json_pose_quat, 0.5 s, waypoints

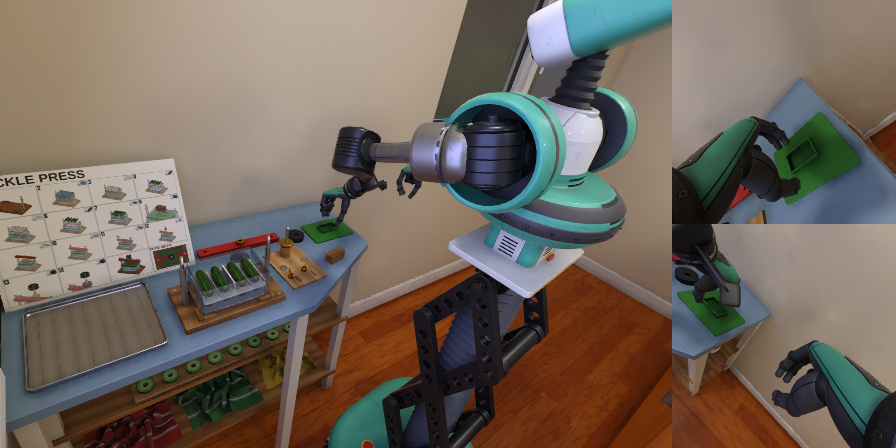R 447 -217 154, 0 0 -100, 98 18 0, 18, tips 15 30 125, 24 63 125, 6 63 126, -10 40 66, -21 39 60. L 547 31 63, 2 22 -98, -100 7 0, 51, tips 15 -14 125, 24 -80 126, 6 -80 126, -10 -40 66, -22 -39 59. Base. Camera -253 808 718, 60 -61 -52, -63 -76 15
{"right": {"position": [0.447, -0.217, 0.154], "rotation": [0.000, 0.639, 0.769, -0.001], "gripper": 0.018, "thumb": [0.015, 0.030, 0.125], "index": [0.024, 0.063, 0.125], "middle": [0.006, 0.063, 0.126], "ring": [-0.010, 0.040, 0.066], "little": [-0.021, 0.039, 0.060]}, "left": {"position": [0.547, 0.031, 0.063], "rotation": [0.080, -0.679, 0.726, 0.074], "gripper": 0.051, "thumb": [0.015, -0.014, 0.125], "index": [0.024, -0.080, 0.126], "middle": [0.006, -0.080, 0.126], "ring": [-0.010, -0.040, 0.066], "little": [-0.022, -0.039, 0.059]}, "base": [0.000, 0.000, 0.000]}

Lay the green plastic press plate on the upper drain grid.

{"right": {"middle": [0.006, 0.064, 0.125]}, "left": {"position": [0.559, 0.027, 0.025], "rotation": [0.080, -0.676, 0.729, 0.073], "thumb": [0.015, -0.013, 0.125], "middle": [0.006, -0.081, 0.125], "little": [-0.021, -0.039, 0.059]}}
